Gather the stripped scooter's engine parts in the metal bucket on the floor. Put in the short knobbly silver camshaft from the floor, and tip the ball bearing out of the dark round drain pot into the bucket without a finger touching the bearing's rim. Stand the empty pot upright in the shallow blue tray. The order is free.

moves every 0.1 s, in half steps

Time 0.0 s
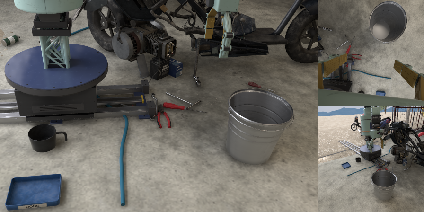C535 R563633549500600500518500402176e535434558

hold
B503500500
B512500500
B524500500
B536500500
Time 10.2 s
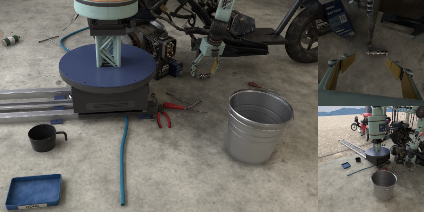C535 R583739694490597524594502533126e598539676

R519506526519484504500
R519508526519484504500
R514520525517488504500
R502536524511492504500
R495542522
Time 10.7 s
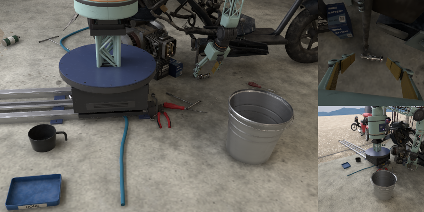C535 R586744701481592535589501546126e597548670

R497536518504500499500
R498522510
hold
hold
R503500500502502499460
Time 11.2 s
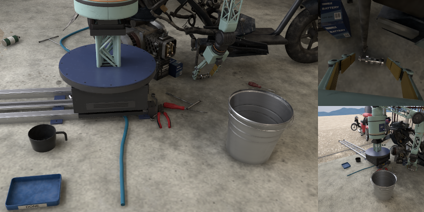C535 R586749703481591536589500546126e595554670

R503502500500500500460
R500502500500500500460
R500500500500500500460
R500498500500500500472
hold
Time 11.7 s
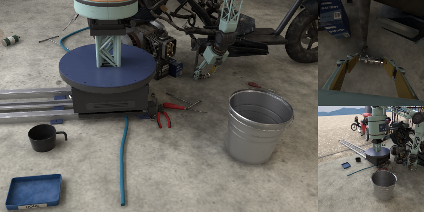C535 R586749703481591536589500546097e595554670

hold
R500500500
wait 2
R504480492
R509458482
R514436473
R514424464498502501500
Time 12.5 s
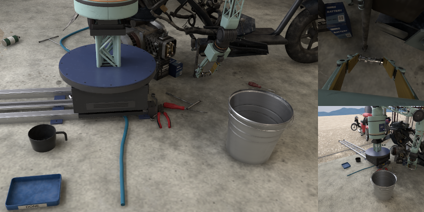C535 R588741700483591537589499545097e599546667

R519420448496506501500
R520424434494508502500
R519432424493512504500
R518438416491516502500
R519444411490518503500
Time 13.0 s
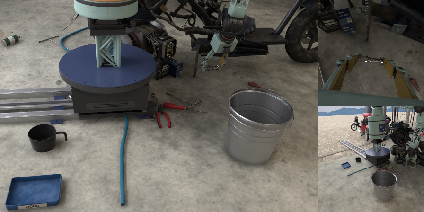C535 R593722681487593534594500535097e608525654

R519446411488518502500
R517448409488520502500
R519450408487520500500
R519452405488520502500
R519454405487520503500
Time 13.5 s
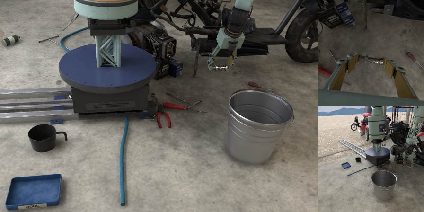C535 R598709659493596528598502518097e613509634

R519454405487520500500
R516456405486522502500
R521456404487522500500
R519456405487520500500
R521456404487522500500
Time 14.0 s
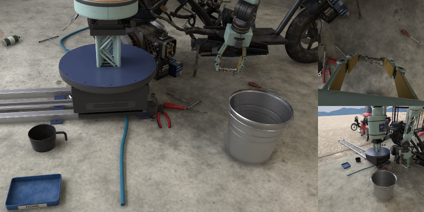C535 R604696631498598519600503496097e614495614

R521458404486522502500
R521458404487522503500
R522458403487522500500
R524458401487522500500
R524460401488522502500
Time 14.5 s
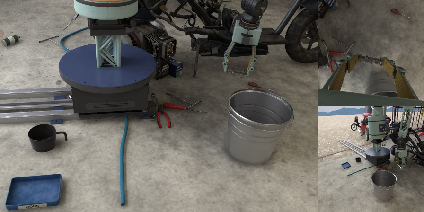C535 R609685604500600509597502475097e612483596

R524464401488522502500
R525466400490522501500
R528468397490524501500
R527474396491524502500
R532482392493524501500
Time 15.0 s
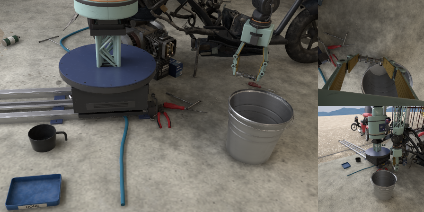C535 R613677578500600502589501455097e608474577

R536488388493526501500
R535500389496526501500
R539510391497524500500
R535518399500522500500
R532520408500520497500
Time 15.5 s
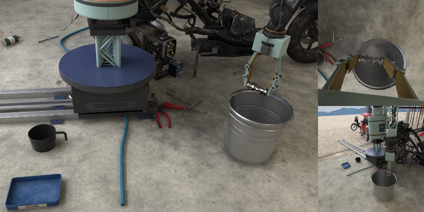C535 R620678550498600500576502435097e601477558

R518520425499516496500
R507516444496512495500
R504508471
R499504490
R499500498499500498500
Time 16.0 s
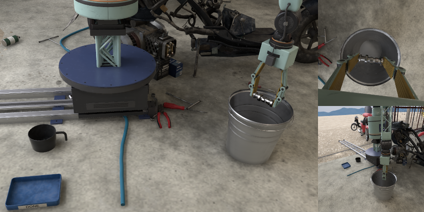C535 R623682538500600500570500429097e598482549

hold
hold
R501526502
R501556502
R500584500
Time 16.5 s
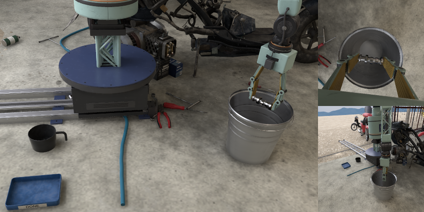C535 R623688538499600501570501429097e598488549

R502592499
R500604500
R500606500
R500608500
R501608502
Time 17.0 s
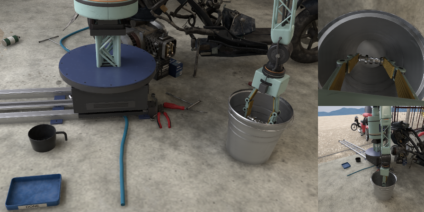C535 R623716538498600501570502429097e597517550

R501608502
R502602499
R500590500
R500576500
R502558499
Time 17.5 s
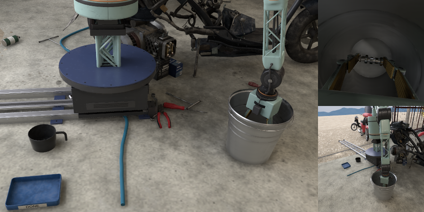C535 R623742538499600501570502429097e591545553

R500540500497500497500
R500520500
hold
hold
hold
R502500499500500500514
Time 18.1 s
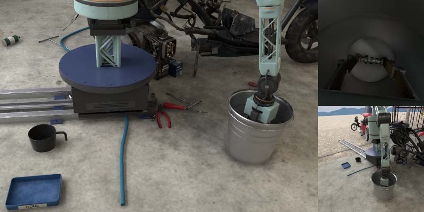C535 R623748538500600500570500429097e589551554

hold
hold
hold
hold
hold
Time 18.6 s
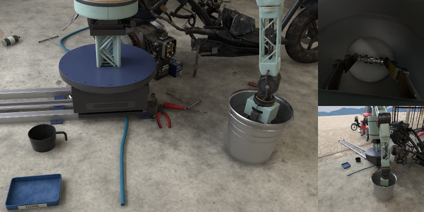C535 R623748538500600500570500429112e589551554

R500488500
R500466500
R501440502
R498420501
R500404500
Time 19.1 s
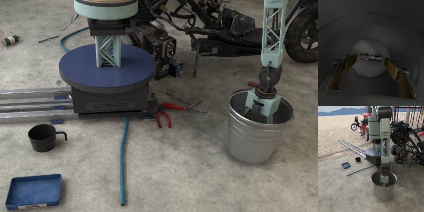C535 R623736538501600499570499429112e593538552

R500392500
R500388500
R500386500
R496386498
R489386496502502506500
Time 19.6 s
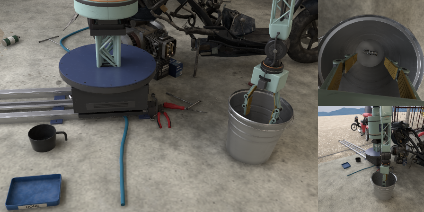C535 R623709538502600499570498429112e598506549

R472394492503504510500
R450404485503506513500
R427420478503508516500
R408436475504510517500
R397454474503512519500
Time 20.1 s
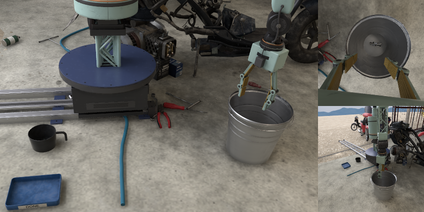C535 R610683534496600500566503425112e594481542

R391466477501512520500
R387480478502512521500
R384490478501512523500
R384500480500512521500
R384508483500512521500
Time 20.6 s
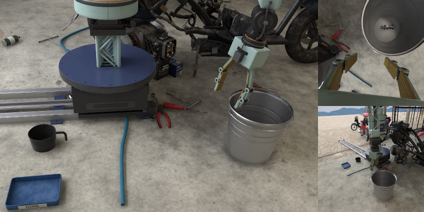C535 R578676528480598503555514418112e586475530

R383516486500512521500
R386522486497510521500
R383528489497510521500
R386532489496510519500
R387534491496510519500
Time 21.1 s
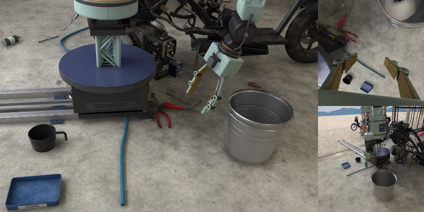C535 R547682524466594505543521412112e578485517

R387536491494510518500
R387536491494510518500
R387536493494508518500
R388538495493508516500
R388538495493508516500
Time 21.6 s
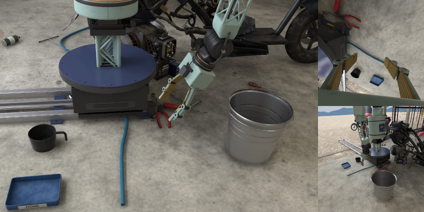C535 R516691522454588506531523408112e567500505

R390538497492508515500
R390538497492508515500
R388538498492506515500
R388538501490506513500
R391538501488506513500
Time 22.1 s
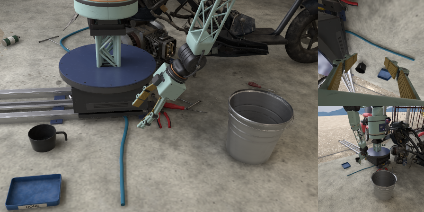C535 R487701522445583506521521405112e552517493

R391538501488506513500
R388538503489506512500
R387536506489506512500
R389536508486504512500
R390536509486504512500
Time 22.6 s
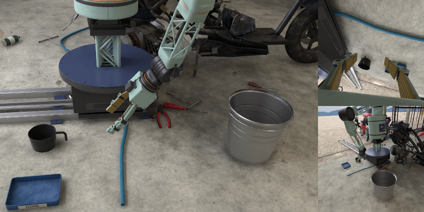C535 R457711523437578503512514402112e531535483

R391536514486504509500
R391536517486504509500
R397534521485504510500
R409530522486502509500
R426522521488500508500
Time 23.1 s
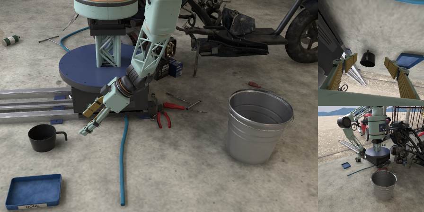C535 R429720528433574500506505400112e505553477

R442518518490500506500
R462512511493500504500
hold
hold
R500500500
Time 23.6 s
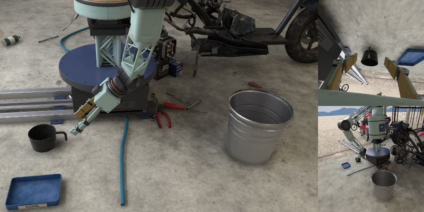C535 R420723530431572497505500400112e496559477

hold
hold
hold
R499500498
hold
hold
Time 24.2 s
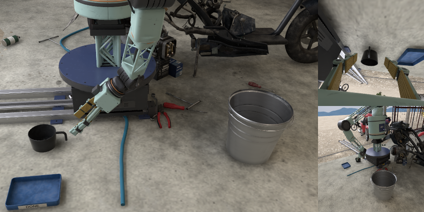C535 R420723530431572496505500400112e496559477

hold
R484520500500500500460
R467540499500498500460
R455554499500498500460
R450558500500496500460
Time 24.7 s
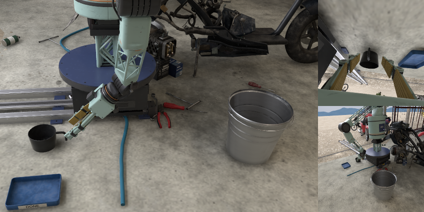C535 R413732530431572497506501400083e486566478

R450556500497498500464
R456548501497498500500
R467534499
R479522500
R490512501
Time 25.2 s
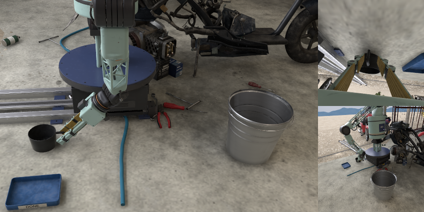C535 R404742529430572496507501400054e469576480

hold
hold
hold
hold
R500500500500500500460
R500500500500500500460
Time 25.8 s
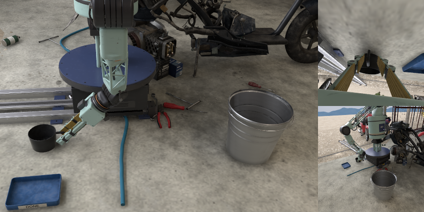C535 R403742530431572495507500400054e469576480

R500500500500500500460
R500500500500500500460
R500500500500500500461
hold
hold
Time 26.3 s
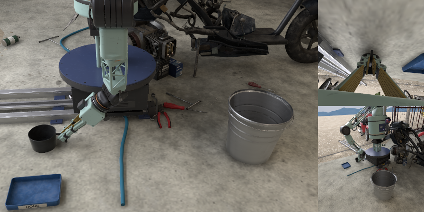C535 R403742530431572495507500400009e469576480

hold
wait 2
R500478500
R502454499
R516436497501502502500
R537428495503504503500
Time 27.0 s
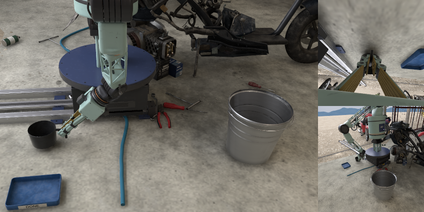C535 R405734529432573494508499400009e470569476

R562428492504506507500
R577434492505508509500
R590442492504510507500
R596448492502508506500
R599454493504508505500
